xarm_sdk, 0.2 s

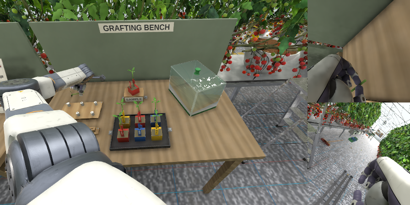R 548 -375 312, 35 -19 -92, 81 -43 40, 5, tips 17 32 106, 18 62 108, 7 43 74, -10 40 66, -21 39 60. L 249 846 49, -42 7 -90, -23 -97 3, 0, tips 18 -37 106, 19 -53 107, 6 -43 69, -10 -41 61, -22 -40 55. Base. Head 45 45. Camera 107 58 634, 50 50 -71, 71 -71 0
right.set_servo_cartesian([548.1, -375.4, 312.1, 156.4, 0.1, 61.9])
right.set_gripper_position(49)
right.move_thumb(17.5, 32.2, 106.1)
right.move_index(17.8, 62.2, 107.6)
right.move_middle(6.5, 43.2, 73.8)
right.move_ring(-10.1, 39.9, 65.8)
right.move_little(-21.5, 38.9, 59.6)
left.set_servo_cartesian([249.2, 846.1, 48.9, 177.8, 25.2, -14.4])
left.set_gripper_position(0)
left.move_thumb(17.6, -37.1, 106.2)
left.move_index(19.1, -52.7, 107.1)
left.move_middle(6.5, -43.5, 68.6)
left.move_ring(-9.6, -41.2, 61.0)
left.move_little(-21.7, -40.4, 54.9)
base.move(0.0, 0.0, 0.0)
head.move(45.0, 44.9)

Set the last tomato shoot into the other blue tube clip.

right.set_servo_cartesian([548.2, -375.6, 312.0, 156.4, 0.1, 61.9])
right.set_gripper_position(51)
right.move_thumb(17.5, 32.3, 106.1)
right.move_index(18.5, 62.4, 107.6)
right.move_middle(6.5, 43.3, 74.0)
right.move_ring(-10.1, 39.8, 65.8)
right.move_little(-21.5, 39.1, 59.2)
left.set_servo_cartesian([274.4, 810.8, 69.7, 170.3, 25.5, -26.8])
left.move_thumb(17.6, -38.5, 105.3)
left.move_index(19.0, -51.1, 106.3)
left.move_middle(6.3, -43.4, 69.0)
left.move_ring(-9.7, -41.1, 61.4)
left.move_little(-21.5, -40.5, 54.9)
base.move(0.0, -0.1, 0.0)
